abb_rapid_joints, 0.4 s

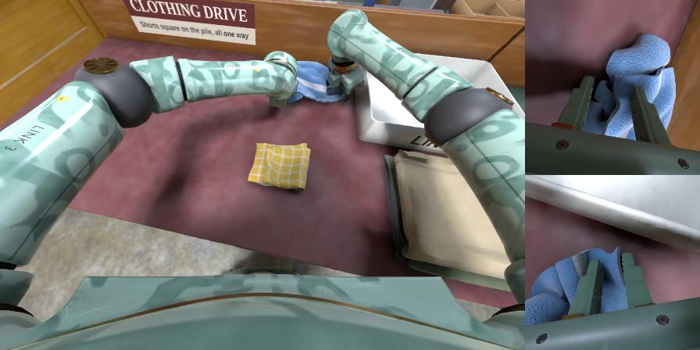R joints 90 20 -70 56 83 -117 -39, 707 -271 17, 20 -38 -90, -94 -34 -6, 22. L joints 99 1 -100 67 59 -66 1, 710 -66 31, 72 -16 -67, 65 -16 74, 40. Torso joints 192. Base. Head 0 62. Camera 197 0 405, 47 0 -88, 0 -100 0
T_ROB_R: MoveAbsJ [89.7,20.3,-69.7,56.1,83.4,-117.3,-39.1], vmax, fine, tool0;
T_ROB_R: g_MoveTo 22.0;
T_ROB_L: MoveAbsJ [98.9,0.6,-99.6,67.1,59.3,-66.4,1.0], vmax, fine, tool0;
T_ROB_L: g_MoveTo 40.0;
Set_torso [192.2];
Set_base [0.0,0.0,0.0];
Set_head [0.0,62.1];

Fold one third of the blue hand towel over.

T_ROB_R: MoveAbsJ [90.3,17.8,-69.9,51.1,82.0,-115.2,-42.1], vmax, fine, tool0;
T_ROB_R: g_MoveTo 11.5;
T_ROB_L: MoveAbsJ [98.8,0.4,-99.6,66.7,59.0,-66.1,0.9], vmax, fine, tool0;
T_ROB_L: g_MoveTo 40.2;
Set_base [0.0,-0.1,0.0];
